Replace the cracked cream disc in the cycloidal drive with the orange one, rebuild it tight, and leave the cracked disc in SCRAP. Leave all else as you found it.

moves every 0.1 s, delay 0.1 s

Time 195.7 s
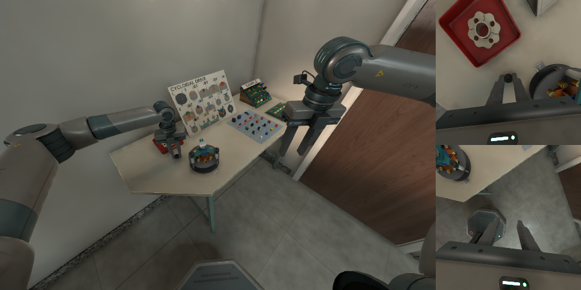C545 R560587331500600500600500507050e640534308 L447643376500600500597500526024e383568320

L502474500500489500500
L505467501500479500500
L514459503500468500500
L523455506500461500500
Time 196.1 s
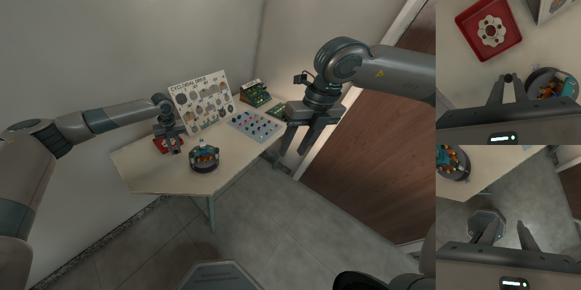C545 R560587331500600500600500507050e640534308 L448634376500600500591500541024e383564321

L532454509500457500500e530477519
L537457511500456500500e535477520
L542463513500456500500e541479521
L545469514501456499500
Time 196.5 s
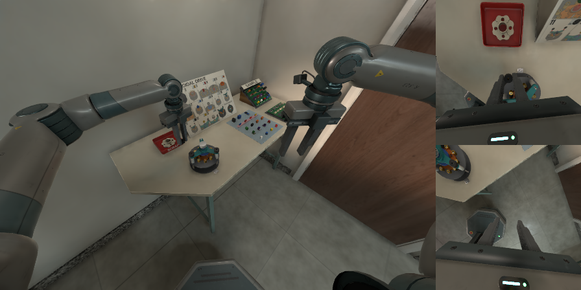C545 R560587331500600500600500507050e640534308 L460618380499600500558500581024e392556326

L546479515501456500500
L544489514501457500500
L533503510501461500500
L521513506501467500500
